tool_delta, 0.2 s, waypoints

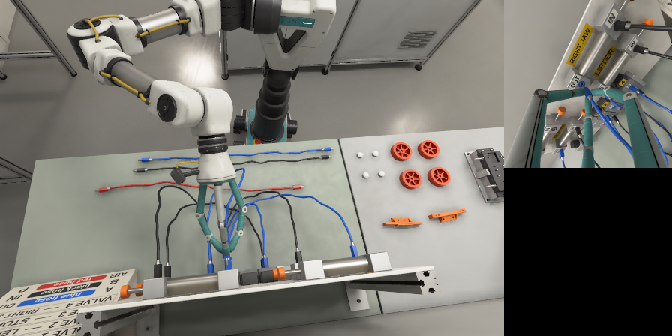R -18 597 58, 14 48 -87, -7 88 47, 8, tips 0 -11 196, 8 7 198, -8 5 198. Base. Camera 904, 6 93 37, 100 -6 0

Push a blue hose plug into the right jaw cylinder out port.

R500496507500500500550t500523491i450476466m552479466 B500500500
